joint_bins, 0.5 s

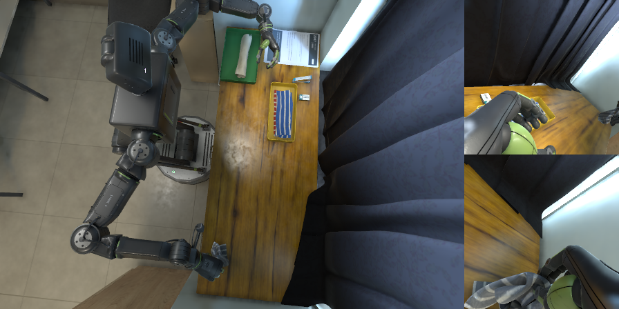R joints 82 117 -85 115 -117 51 -155, 313 -610 932, 1 -25 -97, 94 -32 9, 0, tips 17 45 122, 21 58 126, 4 57 125, -13 52 122, -28 54 110. L joints 55 68 -61 78 154 -68 -13, 462 276 954, -39 -85 -35, -91 42 0, 34, tips 15 -22 124, 21 -71 125, 4 -72 125, -13 -72 122, -28 -74 109. Torso joints 356. Base. Camera 367 -360 1922, -2 20 -98, 100 8 0

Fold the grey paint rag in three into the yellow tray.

127 104 176 148 149 185 144 0 128 128 128 128 128 128 128 128 128 128 127 128 128 128 128 128 128 128 128 128 128 128 91 128 128 128 128 128 128 128 128 128 128 128 128 128 128 128 128 128 128 128
